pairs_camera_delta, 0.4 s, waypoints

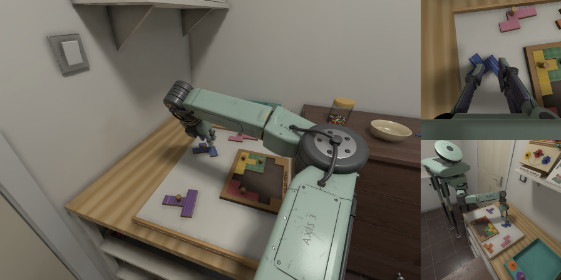R -13 -7 722, 27 43 86, 88 26 -40, 30. Base. Camera 1282, 0 -83 -55

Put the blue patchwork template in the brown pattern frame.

position x=-13 y=-1 z=+29 rotation rx=+0.7 ry=-4.0 rz=-2.7 | base forward=+0 left=+0 turn_left=+0.0
